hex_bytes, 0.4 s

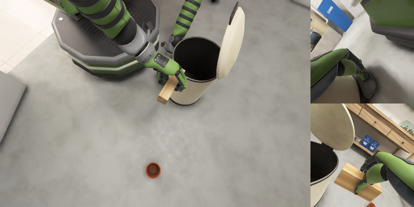R 71 493 245, 24 96 -13, 84 -28 -46, 38, tips 15 13 148, 22 65 144, 5 66 145. L 77 884 493, 12 97 -21, 69 7 72, 0, tips 12 -39 145, 22 -41 142, 6 -47 145. Camera 913, 2 95 32, 100 -3 0

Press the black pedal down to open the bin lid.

C3788D82E80488263CCD88008008008008008008008008008007FF800800800801FF18008167FF800800800800800800
